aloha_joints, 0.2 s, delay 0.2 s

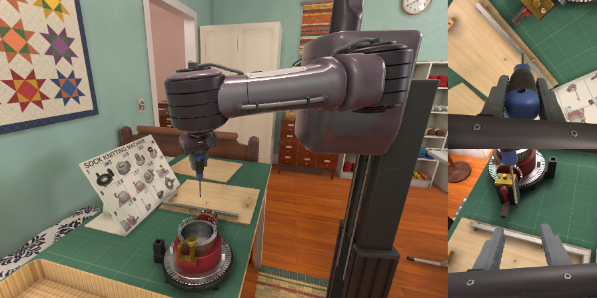R joints 80 59 -98 81 -59 46 18, 492 -218 224, -13 76 -64, 99 17 0, 44. L joints 84 18 -86 97 -76 -6 113, 450 -59 261, 6 -27 -96, 81 57 -11, 33. Torso joints 908. Base. Camera 284 657 560, 11 -94 -32, -99 -11 0
[1.458, 0.312, -1.497, 1.693, -1.335, -0.106, 1.975, 0.30, 1.389, 1.022, -1.706, 1.408, -1.028, 0.798, 0.309, 0.40, 0.908, 0.000, 0.000, 0.000]

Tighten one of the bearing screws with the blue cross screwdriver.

[1.721, 0.250, -1.673, 1.718, -1.436, 0.126, 2.359, 0.00, 1.403, 1.023, -1.722, 1.415, -1.018, 0.801, 0.320, 0.40, 0.906, 0.000, 0.000, 0.000]
